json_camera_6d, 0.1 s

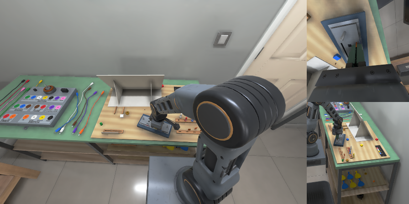R 30 140 658, 0 64 77, -37 71 -60, 1. Base. Head 2 50. Camera 661, 0 -64 -77
{"arm": {"position": [0.030, 0.140, 0.658], "rotation": [0.930, 0.279, -0.240, -0.368, 0.714, -0.596], "gripper": 0.001}, "base": [0.000, 0.000, 0.000], "head": [0.038, 0.875]}

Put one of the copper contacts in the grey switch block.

{"arm": {"position": [0.030, 0.147, 0.667], "rotation": [0.930, 0.280, -0.240, -0.368, 0.713, -0.597], "gripper": 0.000}, "base": [0.000, 0.000, 0.000], "head": [0.038, 0.875]}
